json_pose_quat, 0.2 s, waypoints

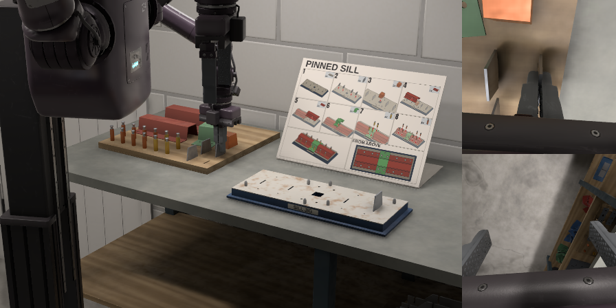R 350 -271 429, 0 0 -100, 0 100 0, 110. L 195 527 43, 0 0 -100, 91 -41 0, 2. Base. Camera 593 -1474 746, -17 93 -33, 98 18 -1
{"right": {"position": [0.350, -0.271, 0.429], "rotation": [0.001, 0.000, -1.000, 0.000], "gripper": 0.110}, "left": {"position": [0.195, 0.527, 0.043], "rotation": [0.002, 0.839, 0.544, -0.001], "gripper": 0.002}, "base": [0.000, 0.000, 0.000]}

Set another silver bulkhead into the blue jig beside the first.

{"right": {"rotation": [0.000, 0.000, -1.000, -0.001]}, "left": {"position": [0.214, 0.511, 0.080], "rotation": [0.000, 0.838, 0.546, 0.001], "gripper": 0.000}}
